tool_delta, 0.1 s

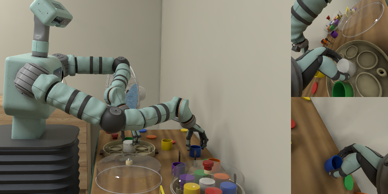R 212 438 1270, 0 100 0, 88 1 48, 49, tips 13 8 105, 18 71 105, 3 69 105. L -61 424 1289, 1 100 0, -77 0 64, 48, tips 12 -7 104, 18 -68 105, 3 -68 105. Base. Camera 1330, 0 18 98, 100 -2 0

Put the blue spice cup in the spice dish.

R500500500500500500492t500504500i500495500m500495500 L500500493500500500521t501510500i500488500m500488500 B500500500
